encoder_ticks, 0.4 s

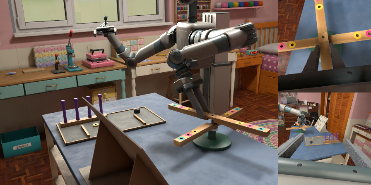R joints 52 29 -2 100 -71 85 -26, 618 -165 372, 13 99 -10, 99 -13 -5, 128. L joints 11 101 -24 96 -110 96 124, 344 818 117, -29 50 -82, 87 50 0, 29. Torso joints 597. Base. Camera 827 1809 548, -20 -93 -29, -97 22 -4
2636,2376,2024,3185,1239,3011,1749,128,2170,3194,1778,3137,794,3138,3453,29,597,0,0,2048

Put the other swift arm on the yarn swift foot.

2636,2376,2024,3185,1239,3011,1749,128,2164,3184,1776,3135,783,3133,3459,19,597,0,0,2048
